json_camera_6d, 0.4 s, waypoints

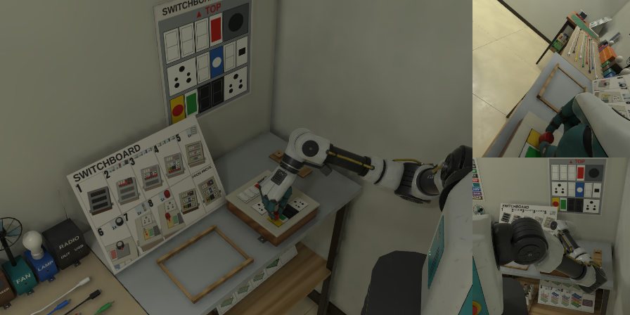R 114 161 1343, -2 79 61, -74 40 -55, 4, tips 15 33 124, 16 59 125, 6 45 62, -10 42 56, -22 42 51. Base. Camera 1051, 0 -78 -63
{"arm": {"position": [0.114, 0.161, 1.343], "rotation": [0.678, 0.460, -0.574, -0.735, 0.402, -0.546], "gripper": 0.004, "thumb": [0.015, 0.033, 0.124], "index": [0.016, 0.059, 0.125], "middle": [0.006, 0.045, 0.062], "ring": [-0.010, 0.042, 0.056], "little": [-0.022, 0.042, 0.051]}, "base": [0.000, 0.000, 0.000]}

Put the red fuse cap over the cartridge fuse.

{"arm": {"position": [0.115, 0.167, 1.349], "rotation": [0.678, 0.460, -0.574, -0.735, 0.402, -0.546], "gripper": 0.000, "thumb": [0.016, 0.046, 0.119], "index": [0.018, 0.047, 0.120], "middle": [0.006, 0.045, 0.062], "ring": [-0.011, 0.042, 0.057], "little": [-0.022, 0.042, 0.051]}, "base": [0.000, 0.000, 0.000]}
